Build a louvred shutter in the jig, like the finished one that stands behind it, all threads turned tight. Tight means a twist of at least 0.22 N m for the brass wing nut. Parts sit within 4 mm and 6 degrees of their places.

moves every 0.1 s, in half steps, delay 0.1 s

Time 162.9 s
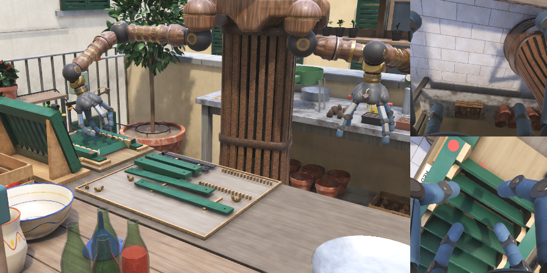C518 R384652745541591496434527430081t500449679i551500679m500550679r450500679e391552839 L647620645500600500405501469196t500610679i610500679m500390679r390500679e713569723

R612496420496462515500e471482419
R612498422496462515500e469488409 Le502496502
R615498424494462515500e472492399
R613498424492462515500e476494384
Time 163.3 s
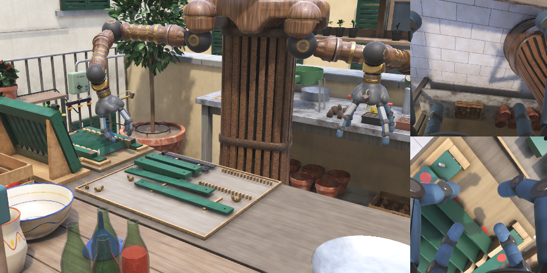C518 R409652727529596506456519412081t500449679i551500679m500550679r449500679e384548821 L647620645500600500405500469196t500610679i610500679m500390679r390500679e713569723

R613506424492462513500e481508375
R612502422490462514500e488508368
R613504424490462514500e497510359
R611506426490462514500e508510352
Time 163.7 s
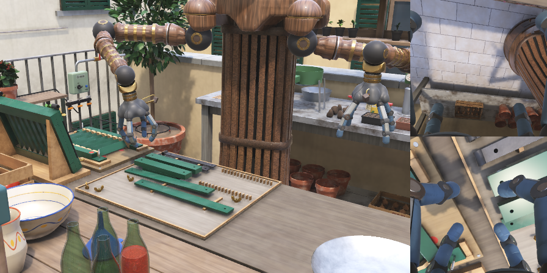C518 R433653709515599507482510402081t500449679i551500679m500551679r449500679e380548793 L648620645501600500405501469196t500610679i610500679m500390679r390500679e713568723

R609506428488464514500e520512350 Le500502498
R604508431490466514500e530514354 Le500504498
R578512449491474509500
R545518472495484505500
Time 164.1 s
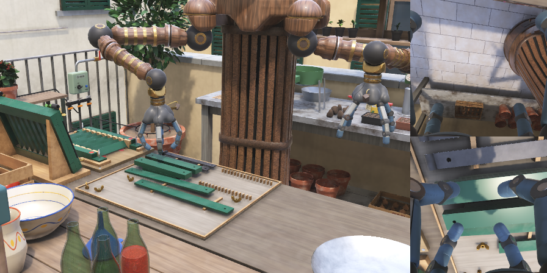C518 R457655693503600502510502400081t500449679i551500679m500551679r449500679e384550759 L648620645500600500405500469196t500610679i610500679m500390679r390500679e713568724

R517514492496492503500
R502504502498498500500
hold
R498500502
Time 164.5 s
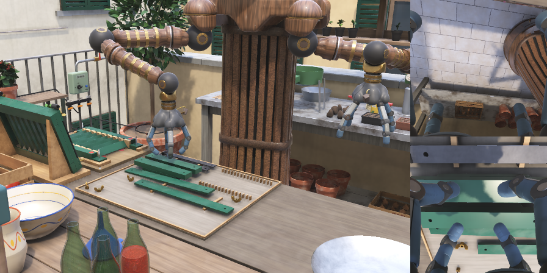C518 R463657688499600500517500402081t500449679i551500679m500551679r449500679e387553750 L648620645500600500405500469196t500610679i610500679m500390679r390500679e713568724

hold
hold
hold
R497500505
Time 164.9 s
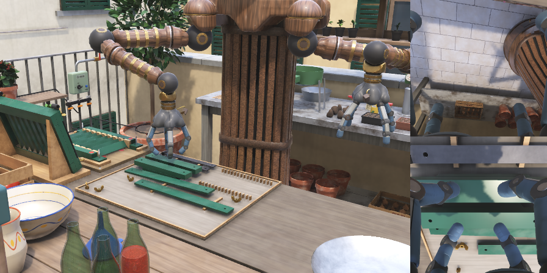C518 R463657688500600500517500401081t500449679i551500679m500551679r449500679e387553750 L648620645500600500405500469196t500610679i610500679m500390679r390500679e713568724

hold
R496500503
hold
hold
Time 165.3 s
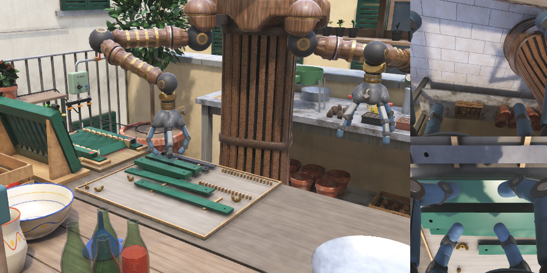C518 R463658688500600500517500401081t500449679i551500679m500551679r449500679e387553751 L648620645500600500405500469196t500610679i610500679m500390679r390500679e713568724

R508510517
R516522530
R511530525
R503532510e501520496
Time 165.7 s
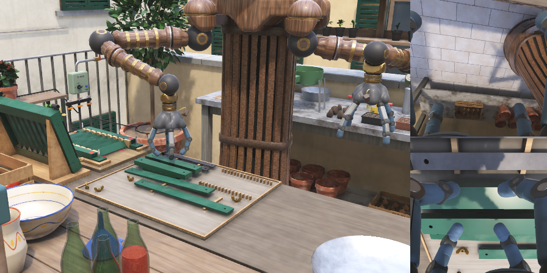C518 R464659690500600500517500401081t500449679i551500679m500551679r449500679e387555751 L648620645500600500405500469196t500610679i610500679m500390679r390500679e713568724

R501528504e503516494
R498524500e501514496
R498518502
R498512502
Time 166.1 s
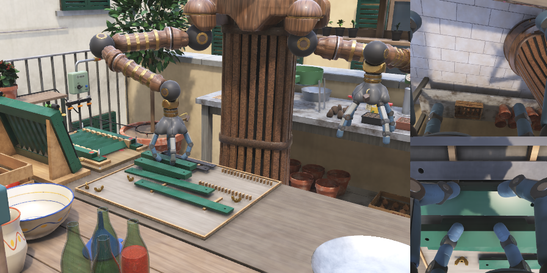C518 R465667692500600500517500401081t500450679i551500678m500551679r449500679e387559750 L648620645500600500405500469196t500610679i610500679m500390679r390500679e713568724

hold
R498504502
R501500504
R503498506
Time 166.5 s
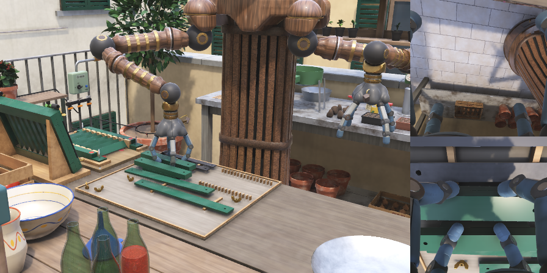C518 R465668692500600501517501401083t500448679i551500678m500551679r449500679e387560750 L648620645500600500405500469196t500610679i610500679m500390679r390500679e713568724

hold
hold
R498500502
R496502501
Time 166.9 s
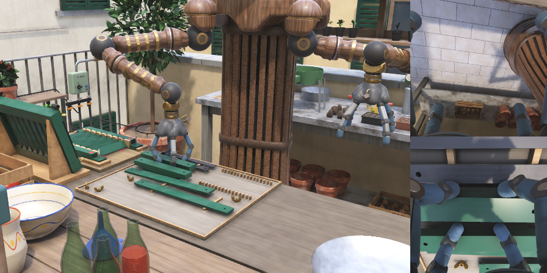C518 R466668693500600500517500401082t500449679i551500678m500551679r449500679e387560750 L648620645500600500405500469196t500610679i610500679m500390679r390500679e713568724

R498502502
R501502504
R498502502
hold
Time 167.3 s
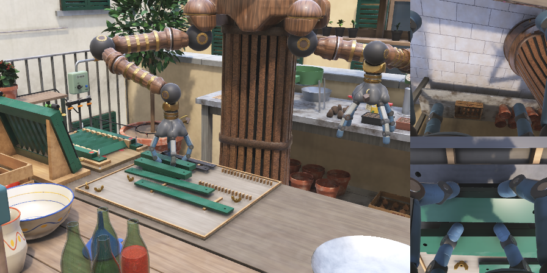C518 R466669693500600500517500401082t500449679i551500678m500551679r449500679e387561750 L648620645500600500405500469196t500610679i610500679m500390679r390500679e713568724

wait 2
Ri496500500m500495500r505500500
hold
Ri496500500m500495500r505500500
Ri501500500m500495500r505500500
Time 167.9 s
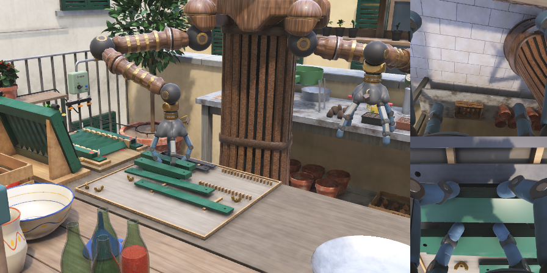C518 R466669693500600500517500401079t500449679i549500679m500547679r452500679e387561750 L648620645500600500405500469196t500610679i610500679m500390679r390500679e713568724

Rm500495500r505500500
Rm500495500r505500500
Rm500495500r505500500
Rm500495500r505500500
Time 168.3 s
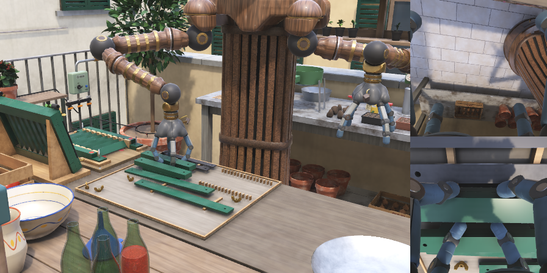C518 R466669693500600500517500401073t500449679i550500679m500542679r458500679e387561750 L648620645500600500405500469196t500610679i610500679m500390679r390500679e713568724

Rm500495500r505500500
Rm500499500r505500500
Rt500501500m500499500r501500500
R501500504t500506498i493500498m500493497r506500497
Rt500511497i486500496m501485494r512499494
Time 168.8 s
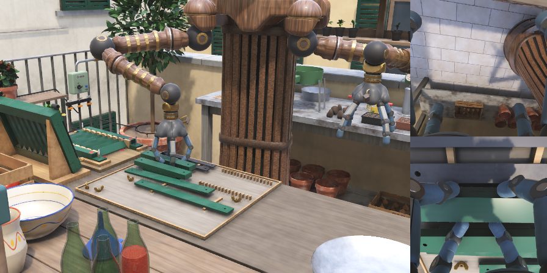C518 R465669693500600500517500401070t500449679i550500679m500539679r463500679e387561750 L648620645500600500405500469196t500610679i610500679m500390679r390500679e713568724

Rt500514496i482500495m501481492r517499493
R498488502i484502495m502484493r516498493
R498470502i486504496r515496494
R487450510500508500500i487506496m504487495
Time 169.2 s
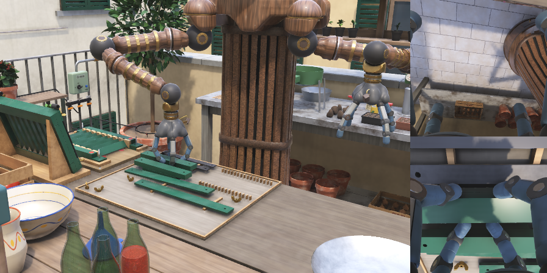C518 R466668693500600500517500401060t500453678i545497678m497533677r466503677e387561750 L648620645500600500405500469196t500610679i610500679m500390679r390500679e713568724

R467430521500524500500r514494494e482450545
R444432534500540500500m505488495r514493494e476450576 Le499502496
R427448544500554500500e475466598 Le499500496
R418464552500562500500i486507496r514492494e477476612
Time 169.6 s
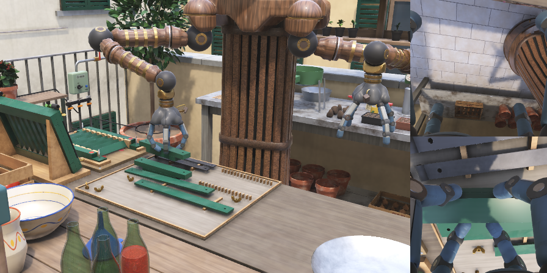C518 R461657696500600500504500400060t500453678i545497678m497533677r466503677e384552761 L648620645500600500405500469196t500610679i610500679m500390679r390500679e713569724

R416470552500562500500e485478611
R418474550500562500500e492478606
R418480548500562500500i486508495m507487495r514491494e498480603
R418488550502562500500
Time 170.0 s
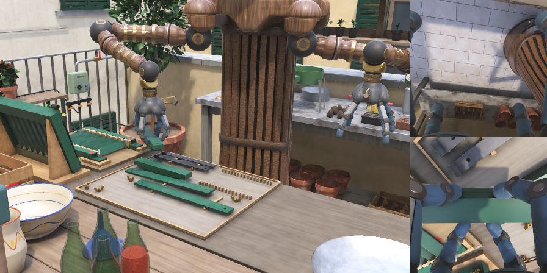C518 R441648708500600499453499412060t500453678i545497678m497533677r466503677e380546787 L648620645500600500405500469196t500610679i610500679m500390679r390500679e713568724

R418492552502562500500
R418498552500562502500i486509495r514490494
R418502552500560502500e515496583
R422510547500558500500i486510495m508488494r514489493e516498574
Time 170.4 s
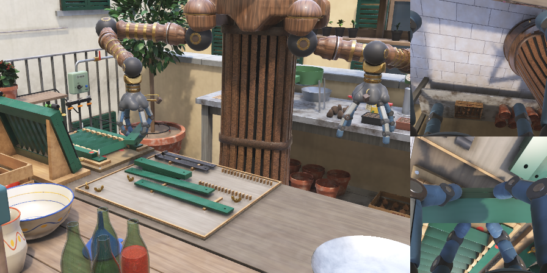C518 R423647718500600499417500444060t500453678i545498678m497533677r466502677e382545810 L648620645500600500405500469196t500610679i610500679m500390679r390500679e713568724

R429518544500554500500
R448526533500540502500
R470530518500522502500m509488495r514488494
R489524508502508502500
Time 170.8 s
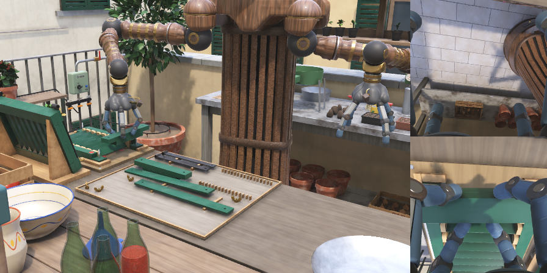C518 R407651728500600499402500480061t500453678i545498678m497534677r466502677e385548825 L647620645500600500405500469196t500610679i610500679m500390679r390500679e713568723

R498512502
Ri486510494m510486494
R503502504
hold
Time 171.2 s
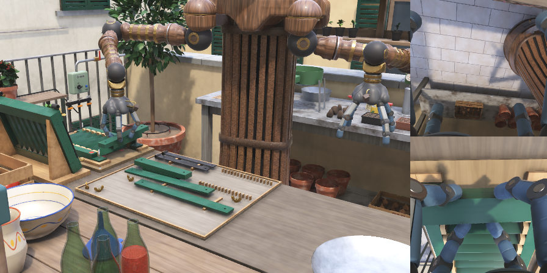C518 R406654728501600501401501484061t500454678i545498678m498534678r466502677e385549824 L648620645500600500405500469196t500610679i610500679m500390679r390500679e713568723

R501502504494498503500
R501504506
R501506508492496503500
R501506508490496503500i485511494m511486494r513488495
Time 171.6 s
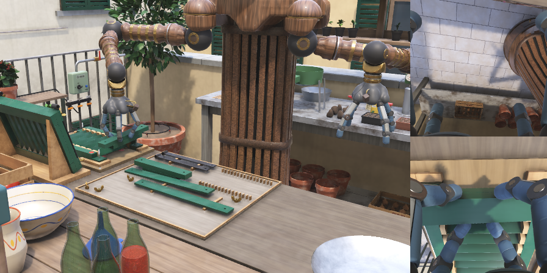C518 R406654729500600500401500485061t500454678i545499678m498534678r466503677e385550825 L648620645500600500405500469196t500610679i610500679m500390679r390500679e713568723

R501506508490496503500
R499506510492496503500
R499508508494496503500
R498508502494498503500
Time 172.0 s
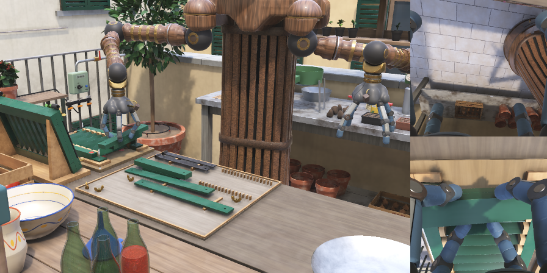C518 R406655730500600496401499484061t500454678i545500678m498535678r466503677e387551829 L648620645500600500405500469196t500610679i610500679m500390679r390500679e713568723

R496510501
R494510501496500503500
R496510501
R499508504497496505500
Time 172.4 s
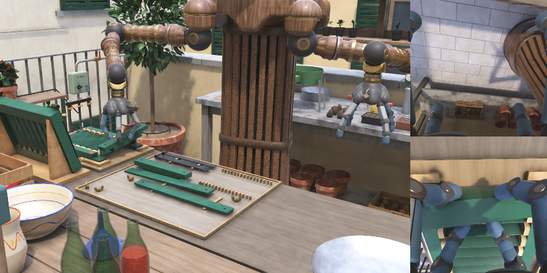C518 R405656729500600495401500484062t500453678i545500678m498535678r466503677e387552830 L648620645500600500405500469196t500610679i610500679m500390679r390500679e713568723

R501506506497494505500
R501508508
R501508508496496503500
R501506504494498503500
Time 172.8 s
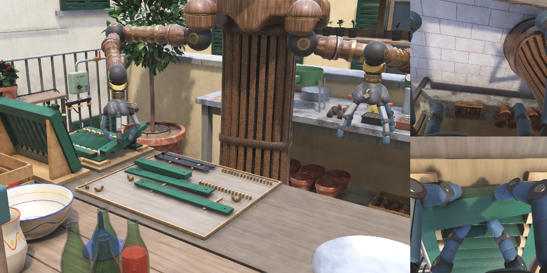C518 R405658730499600494402498483061t500453678i545500678m499534678r467502677e387553831 L648620645500600500405500469196t500610679i610500679m500390679r390500679e713568723

R502504502i492496497m505493496r510489495e501500504
Ri499491501m501497499r507489497
hold
Rt500513495m499497499
